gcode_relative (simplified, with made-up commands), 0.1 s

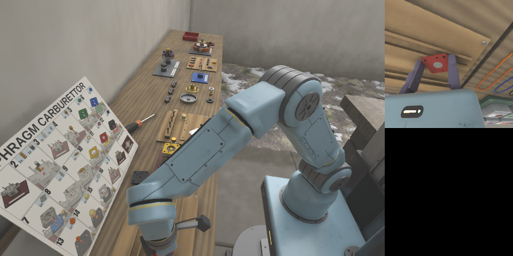R 491 305 28, -18 0 -98, -55 83 10, 50. Camera 451 539 579, 5 -80 -60, -99 -13 8

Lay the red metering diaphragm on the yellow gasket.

G91 G1 X1.7 Y-1.6 Z6.0 A0.1 B0.1 C-1.0 S46.7
